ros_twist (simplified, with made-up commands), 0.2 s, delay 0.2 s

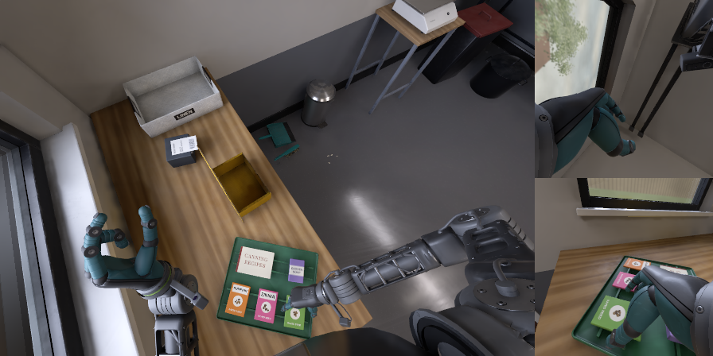R 33 -63 55, -43 25 -87, 51 86 0, 61, tips 15 -5 124, 15 98 126, 6 44 74, -10 40 66. L 346 147 595, 71 -46 54, 12 -67 -73, 25, tips 15 -19 124, 16 -75 126, 6 -44 74, -10 -40 66. Base. Head -22 68. Camera 213 -21 896, 35 -14 -93, -37 -93 0

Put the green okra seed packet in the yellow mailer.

right_twist: {linear: {x: -0.003, y: -0.002, z: -0.023}, angular: {x: 0.00, y: 0.00, z: 0.00}}
right_gripper: {position: 0.061}
right_thumb: {thumb_x: 0.000, thumb_y: 0.000, thumb_z: 0.000}
right_index: {index_x: 0.000, index_y: 0.000, index_z: 0.000}
right_middle: {middle_x: 0.000, middle_y: 0.000, middle_z: 0.000}
right_ring: {ring_x: 0.000, ring_y: 0.000, ring_z: 0.000}
left_twist: {linear: {x: 0.000, y: 0.000, z: 0.000}, angular: {x: 0.00, y: 0.00, z: 0.00}}
left_gripper: {position: 0.024}
left_thumb: {thumb_x: 0.000, thumb_y: 0.000, thumb_z: 0.000}
left_index: {index_x: 0.000, index_y: 0.000, index_z: 0.000}
left_middle: {middle_x: 0.000, middle_y: 0.000, middle_z: 0.000}
left_ring: {ring_x: 0.000, ring_y: 0.000, ring_z: 0.000}
cmd_vel: {linear: {x: 0.000, y: 0.000}, angular: {z: 0.00}}
head: {pan: 0.00, tilt: 0.00}
